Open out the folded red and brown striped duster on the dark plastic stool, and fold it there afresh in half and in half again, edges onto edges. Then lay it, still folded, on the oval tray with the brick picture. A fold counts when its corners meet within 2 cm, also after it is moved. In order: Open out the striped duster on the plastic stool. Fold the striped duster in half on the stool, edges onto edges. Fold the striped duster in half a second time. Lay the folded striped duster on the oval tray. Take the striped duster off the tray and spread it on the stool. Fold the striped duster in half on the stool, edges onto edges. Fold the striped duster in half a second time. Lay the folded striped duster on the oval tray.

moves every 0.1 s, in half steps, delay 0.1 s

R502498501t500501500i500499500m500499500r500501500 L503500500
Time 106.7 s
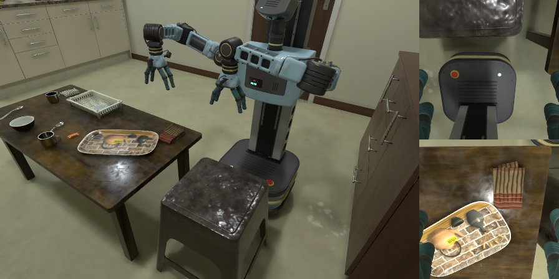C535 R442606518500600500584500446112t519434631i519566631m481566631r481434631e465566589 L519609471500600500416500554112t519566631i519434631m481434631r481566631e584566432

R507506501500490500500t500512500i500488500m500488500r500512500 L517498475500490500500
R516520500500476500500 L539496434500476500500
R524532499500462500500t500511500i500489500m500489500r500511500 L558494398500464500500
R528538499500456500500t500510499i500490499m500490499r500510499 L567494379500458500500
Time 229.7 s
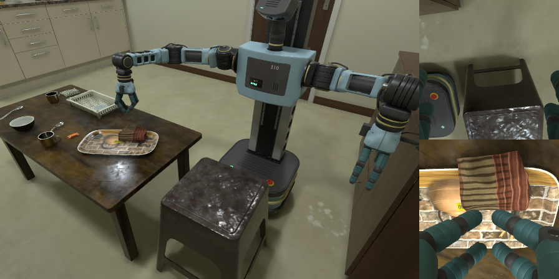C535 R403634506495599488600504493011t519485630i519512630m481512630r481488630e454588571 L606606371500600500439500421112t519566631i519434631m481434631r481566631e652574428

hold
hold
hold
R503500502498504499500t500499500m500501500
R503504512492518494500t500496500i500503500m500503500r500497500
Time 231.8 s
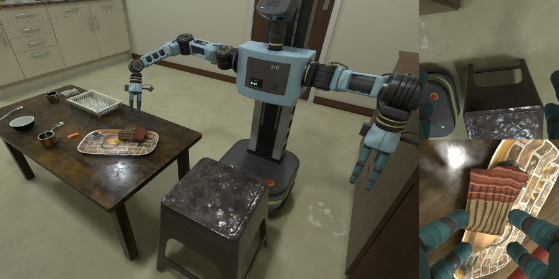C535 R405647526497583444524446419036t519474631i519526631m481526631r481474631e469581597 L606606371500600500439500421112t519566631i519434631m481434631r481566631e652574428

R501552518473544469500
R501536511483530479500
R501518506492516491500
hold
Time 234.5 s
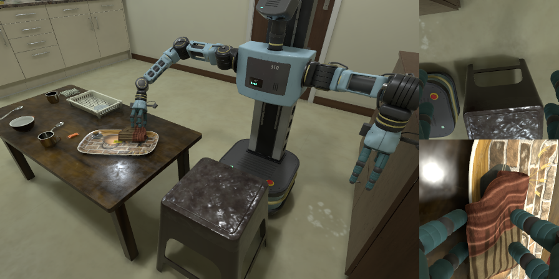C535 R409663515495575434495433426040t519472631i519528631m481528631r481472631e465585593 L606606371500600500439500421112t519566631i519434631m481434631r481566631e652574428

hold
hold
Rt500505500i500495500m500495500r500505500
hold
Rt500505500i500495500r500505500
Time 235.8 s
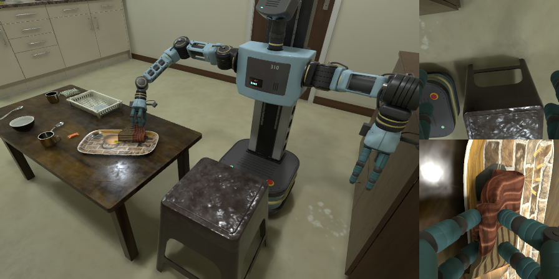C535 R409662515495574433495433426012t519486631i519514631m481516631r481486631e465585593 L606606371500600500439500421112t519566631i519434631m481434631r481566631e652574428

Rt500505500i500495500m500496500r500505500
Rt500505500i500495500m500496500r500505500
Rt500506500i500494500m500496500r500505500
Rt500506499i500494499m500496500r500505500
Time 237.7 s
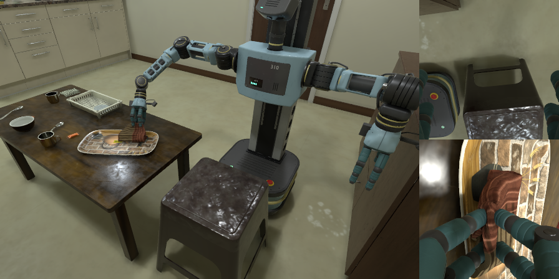C535 R409659513495574433495433426001t519493632i519510632m481511632r481495632e465584593 L606606371500600500439500421112t519566631i519434631m481434631r481566631e652574428

R499452469
R499456469
R500470477
hold
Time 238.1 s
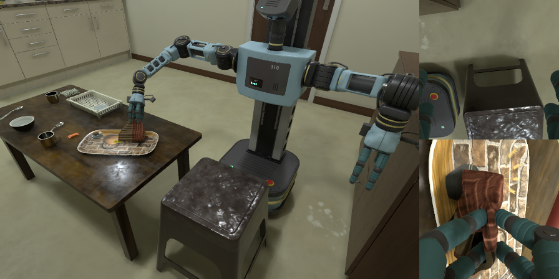C535 R408651508495574433495433426001t519493632i519510632m481511632r481495632e465583593 L606606371500600500439500421112t519566631i519434631m481434631r481566631e652574428

R500494497
R500498500
hold
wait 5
R500468480513498500500
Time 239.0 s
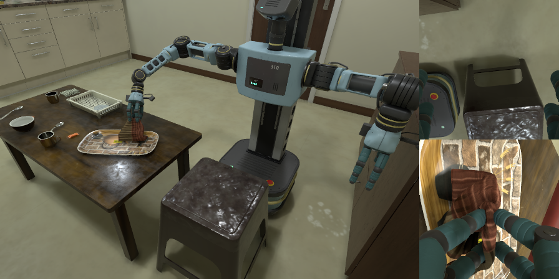C535 R408650507495574433495433426001t519493632i519510632m481511632r481495632e465583593 L606606371500600500439500421112t519566631i519434631m481434631r481566631e652574428

R500440462526498500500
R501414447534500499500
R504404450534504499500
R515394456530510498500
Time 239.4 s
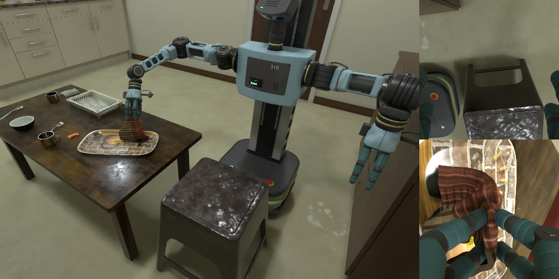C535 R408640501497583444495444417001t519493632i519510632m481511632r481495632e461584587 L606606371500600500439500421112t519566631i519434631m481434631r481566631e652574428

R524388460522516497500
R532384462517520498500
R534390466514518498500
R526422477511512499500
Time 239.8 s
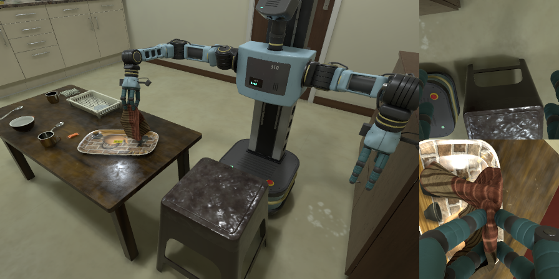C535 R412621494493590456487456411001t519493632i519510632m481511631r481495632e457585580 L606606371500600500439500421112t519566631i519434631m481434631r481566631e652574428

R513460490506506499500
R504488498
Ri500460470
hold
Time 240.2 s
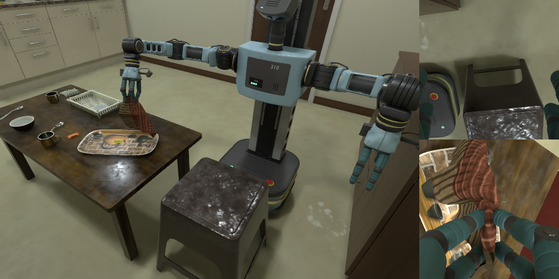C535 R414614492492591460483459410001t519493632i519510632m481511631r481495632e456584578 L606606371500600500439500421112t519566631i519434631m481434631r481566631e652574428

hold
hold
hold
hold
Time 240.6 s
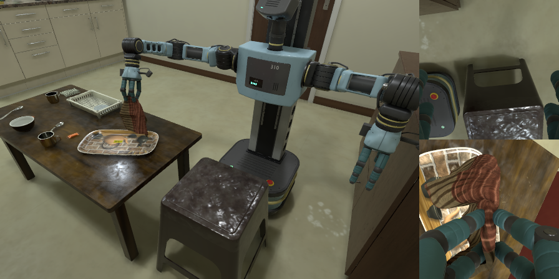C535 R414614492492591460483459410001t519493632i519510632m481511631r481495632e456584578 L606606371500600500439500421112t519566631i519434631m481434631r481566631e652574428

hold
hold
hold
hold
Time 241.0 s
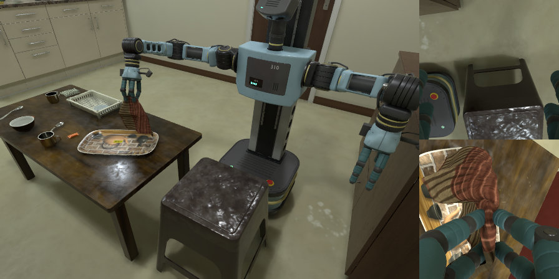C535 R414614492492591460483459410001t519493632i519510632m481511631r481495632e456584578 L606606371500600500439500421112t519566631i519434631m481434631r481566631e652574428

hold
hold
hold
hold
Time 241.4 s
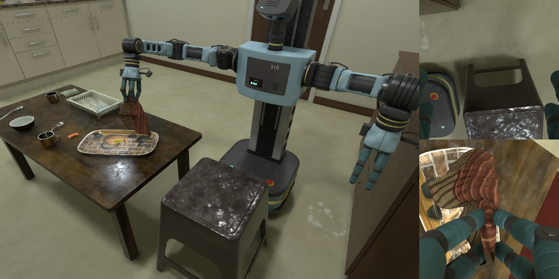C535 R414614492492591460483459410001t519493632i519510632m481511631r481495632e456584578 L606606371500600500439500421112t519566631i519434631m481434631r481566631e652574428

hold
hold
hold
hold
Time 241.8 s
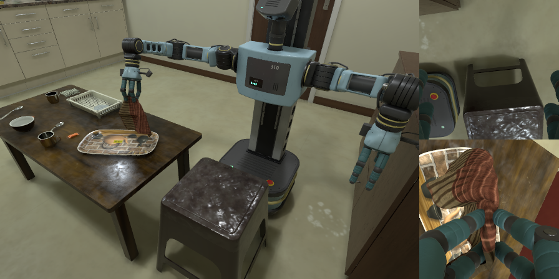C535 R414614492492591460483459410001t519493632i519510632m481511631r481495632e456584578 L606606371500600500439500421112t519566631i519434631m481434631r481566631e652574428

hold
hold
hold
hold
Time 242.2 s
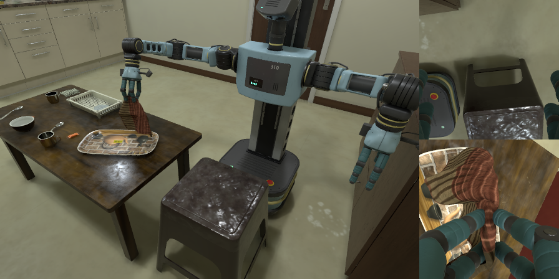C535 R414614492492591460483459410001t519493632i519510632m481511631r481495632e456584578 L606606371500600500439500421112t519566631i519434631m481434631r481566631e652574428

hold
hold
hold
hold
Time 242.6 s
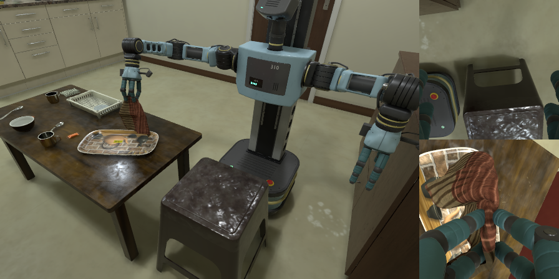C535 R414614492492591460483459410001t519493632i519510632m481511631r481495632e456584578 L606606371500600500439500421112t519566631i519434631m481434631r481566631e652574428

hold
hold
hold
hold
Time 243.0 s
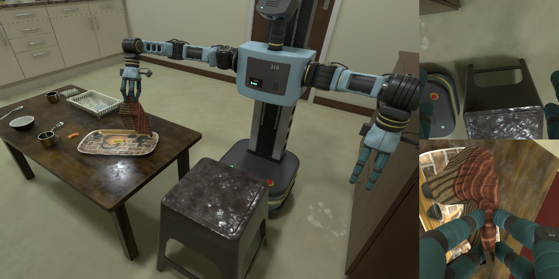C535 R414614492492591460483459410001t519493632i519510632m481511631r481495632e456584578 L606606371500600500439500421112t519566631i519434631m481434631r481566631e652574428

hold
hold
hold
hold
